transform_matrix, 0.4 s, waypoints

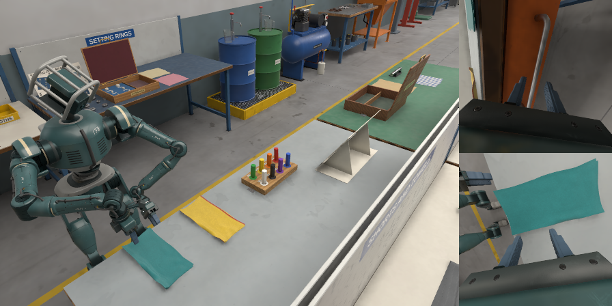R 552 -72 951, -1 13 -99, 100 0 -1, 55. L 398 128 742, 78 -1 -62, -62 1 -78, 37. Base. Camera 1451 -398 1889, -60 59 -54, 71 70 -3
right matrix: 0.005 1.000 -0.011 0.552 0.992 -0.004 0.125 -0.072 0.125 -0.012 -0.992 0.951; gripper: 0.055
left matrix: -0.013 -0.621 0.784 0.398 -1.000 0.007 -0.011 0.128 0.001 -0.784 -0.621 0.742; gripper: 0.037
base: 0.000 0.000 0.000

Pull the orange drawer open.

right matrix: 0.005 1.000 -0.011 0.552 0.992 -0.004 0.125 -0.072 0.125 -0.011 -0.992 0.951
left matrix: -0.013 -0.621 0.784 0.432 -1.000 0.006 -0.012 0.127 0.003 -0.784 -0.621 0.716
